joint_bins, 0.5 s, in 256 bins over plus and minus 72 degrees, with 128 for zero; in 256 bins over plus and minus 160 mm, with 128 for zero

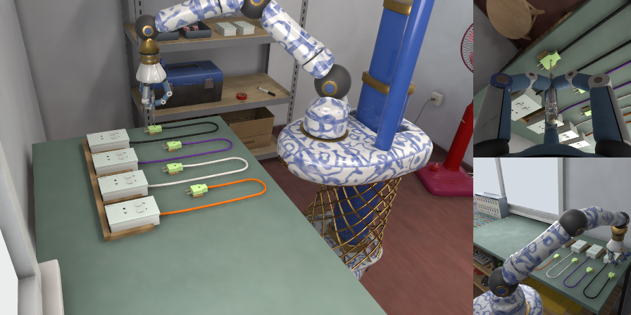R joints 45 47 36 70 -26 72 -124, 568 -239 94, -1 2 -100, -41 91 2, 7, tips 0 -11 130, 8 4 131, -13 5 131. Torso joints 430. Base. Camera 831 964 686, -36 -76 -54, -92 40 5

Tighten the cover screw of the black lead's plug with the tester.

128 127 127 129 129 127 133 0 128 128 128 128 128 128 128 128 128 128 128 128 128
